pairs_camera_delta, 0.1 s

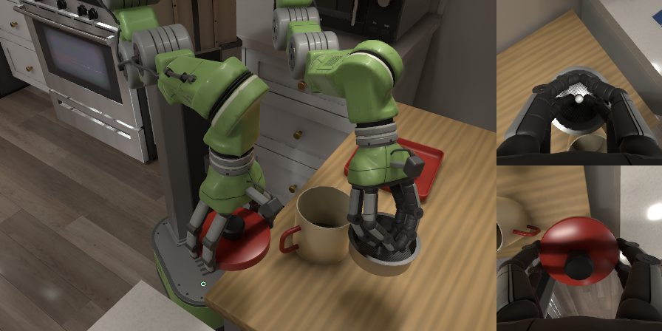R -23 111 679, -1 77 64, -72 44 -54, 107, tips 18 -62 147, 18 61 147, -18 62 147, -18 -62 147. L 215 114 655, 17 98 14, -95 20 -24, 0, tips 18 7 146, 18 -6 147, -18 -14 146, -18 14 146. Base. Camera 662, 0 -77 -64

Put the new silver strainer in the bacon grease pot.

R: position x=+0 y=-1 z=+0 rotation rx=-0.1 ry=+0.0 rz=+0.0 grip=-15 thumb thumb_x=-2 thumb_y=+36 thumb_z=-1 index index_x=+7 index_y=-60 index_z=-8 middle middle_x=+7 middle_y=-56 middle_z=-6 ring ring_x=+7 ring_y=+59 ring_z=-7 | L: position x=-24 y=-31 z=+27 rotation rx=+0.6 ry=+0.9 rz=+1.2 thumb thumb_x=+0 thumb_y=-4 thumb_z=-2 index index_x=+0 index_y=+7 index_z=-3 middle middle_x=+0 middle_y=+5 middle_z=-2 ring ring_x=+0 ring_y=-5 ring_z=-2 | base forward=+0 left=+0 turn_left=+0.0
